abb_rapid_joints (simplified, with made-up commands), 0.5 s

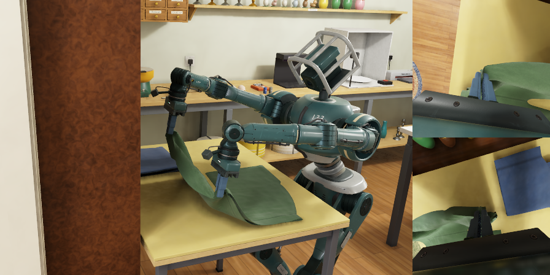R joints 110 25 -92 52 -86 99 -140, 619 -226 1027, 18 -3 -98, -22 -98 -1, 4. L joints 105 12 -105 44 -75 83 -162, 651 138 925, 16 -3 -99, -21 -98 -1, 5. Torso joints 266. Base. Camera 1481 1174 1554, -56 -76 -32, -81 58 5
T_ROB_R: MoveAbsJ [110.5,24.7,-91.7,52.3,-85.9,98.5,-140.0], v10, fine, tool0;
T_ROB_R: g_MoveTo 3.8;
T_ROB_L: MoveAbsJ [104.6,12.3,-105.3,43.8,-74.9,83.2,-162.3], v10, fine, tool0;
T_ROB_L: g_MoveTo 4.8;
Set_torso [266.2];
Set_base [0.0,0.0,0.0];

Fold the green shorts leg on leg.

T_ROB_R: MoveAbsJ [115.1,27.7,-90.8,59.5,-79.4,106.2,-134.3], v150, fine, tool0;
T_ROB_R: g_MoveTo 5.1;
T_ROB_L: MoveAbsJ [106.6,12.4,-104.9,44.0,-72.9,89.8,-162.4], v60, fine, tool0;
T_ROB_L: g_MoveTo 0.0;
